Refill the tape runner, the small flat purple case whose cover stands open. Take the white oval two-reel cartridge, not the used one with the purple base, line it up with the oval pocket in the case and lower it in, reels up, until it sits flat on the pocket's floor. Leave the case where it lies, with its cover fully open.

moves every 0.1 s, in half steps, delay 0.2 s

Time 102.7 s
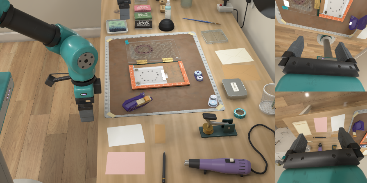C539 R457683455500600500489500599094 L481671595500600500511500401094

hold
R507502504500494498500
R519504510497486495500
R540506521493472489500
R564508533487456483500
R581512544482444478500
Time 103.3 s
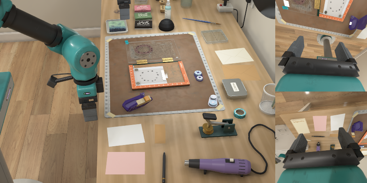C539 R462684458504600498478503598094 L481671595500600500511500401094

R589514550480438476500
R596514554478434477500
R598516554474432478500
R596516552470434479500
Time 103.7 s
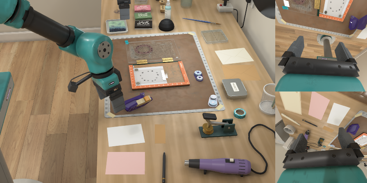C539 R481687468523597489440523576094 L481671595500600500511500401094

R596516552468434479500
R596516554468434479500
R596518554466436480500
R594520553462438481500
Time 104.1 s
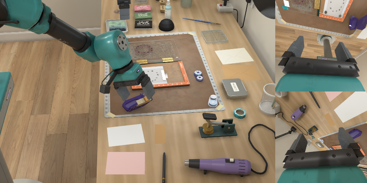C539 R502691480544589484417546531094 L481671595500600500511500401094

R596522552458440482500
R596522552457440484500
R594522553457442484500
R592524553454444483500
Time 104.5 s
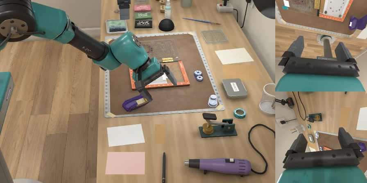C539 R522695492561577484422557476094 L481671595500600500511500401094

R594528555452444483500
R590528554451446485500
R589530552449448484500
R589532552449450484500
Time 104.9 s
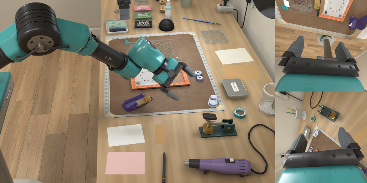C539 R540701502574566487444550434094 L481671595500600500511500401094

R592536553446450483500
R590540554444452483500
R589546552442454484500
R583550549447458485500
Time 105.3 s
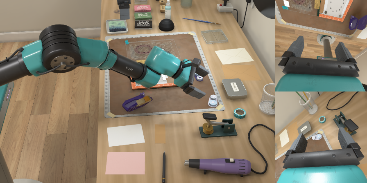C539 R562709515585552494484515402094 L481671595500600500511500401094

R566550539458468488500
R544546526471478491500
R521536511486490493500
R509520502
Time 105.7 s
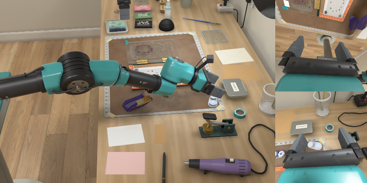C539 R575719524590544501508485401094 L481671595500600500511500401094

hold
R502502500
hold
hold
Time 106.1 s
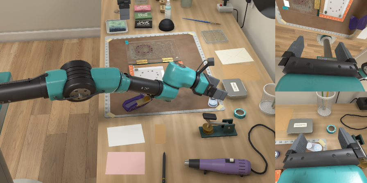C539 R577723525591542501510482402094 L481671595500600500511500401094

R498502492498500500500
R497508480499498502500
R497512472
R495514472501500504500
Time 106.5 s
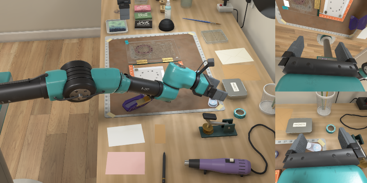C539 R576724523590543502511481402094 L481671595500600500511500401094

R495512472501500504500
R495512472499498504500
R497520480
R498528492
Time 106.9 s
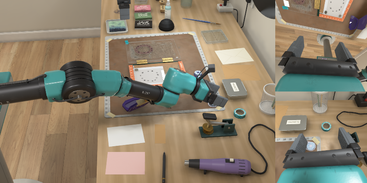C539 R575727516589545502512481403094 L481671595500600500511500401094

R500536498
R500530500
R500526500
R500520500
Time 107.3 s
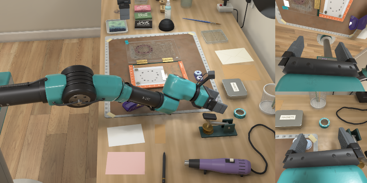C539 R575732515589546502512481403094 L481671595500600500511500401094

R498516500
R496510501
R492510500499500504500
R485510500498500507500
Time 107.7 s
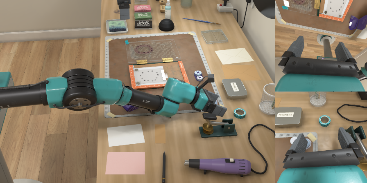C539 R575735515589545502512482402093 L481671595500600500511500401094

R480512501498500507500
R475512500498498509500
R473512501498498509500
R473512499496498509500
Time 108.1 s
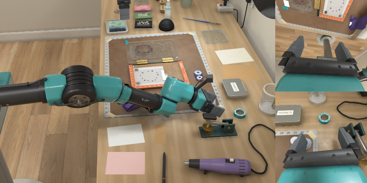C539 R572735515588548502512483402093 L481671595500600500511500401094

R473512499495498512500
R473512499497498511500
R471512499497500511500
R472512497495500512500
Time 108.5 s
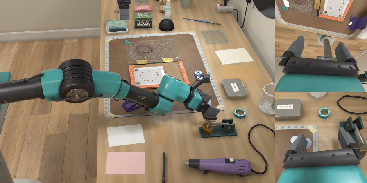C539 R567735515585553503513484402093 L481671595500600500511500401094

R473512499497498511500
R473512499496498509500
R473512499496500509500
R471512499499500511500
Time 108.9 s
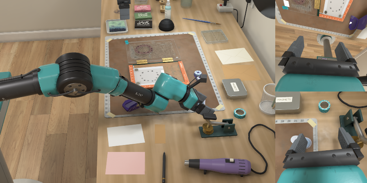C539 R562736514581559503514484402094 L481671595500600500511500401094

R473512499497498511500
R473512499496498509500
R473512499496498509500
R472512497496498509500
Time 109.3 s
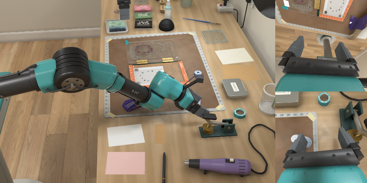C539 R557736514577563502515485402094 L481671595500600500511500401094

R471512499497498511500
R473514499497498511500
R473512499494500510500
R471512499494500510500
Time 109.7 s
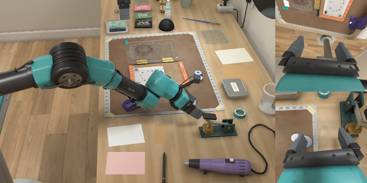C539 R552736513573568503516487402094 L481671595500600500511500401094

R471514499497498511500
R472514497496498509500
R472514497496498509500
R473514499496498509500
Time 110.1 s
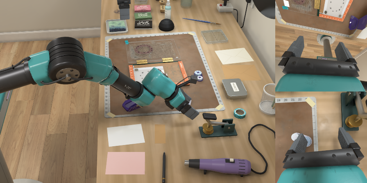C539 R546736513569573502517487402094 L481671595500600500511500401094

R473514499496498509500
R472514497495498512500
R472514497495500512500
R471514499496500509500
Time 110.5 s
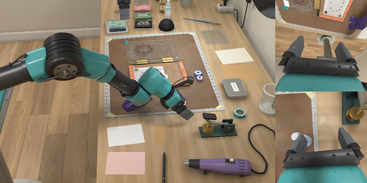C539 R541737513565576503518488402094 L481671595500600500511500401094

R473514499496498509500
R472514497494498510500
R472514497494498510500
R473514499496498509500
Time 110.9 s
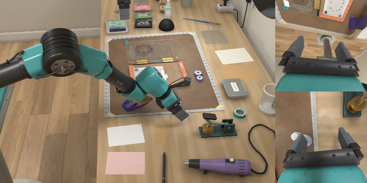C539 R535737512559581503519490402094 L481671595500600500511500401094

R477514498496498507500
R483512498
R490502500493504504500
R497484503490510500500
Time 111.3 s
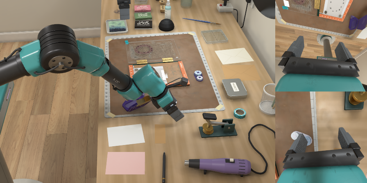C539 R532737512556583503519490402094 L481671595500600500511500401094

R501472514488524501500
R504470524487544505494
R501482531491548515500
R498492532498544523500
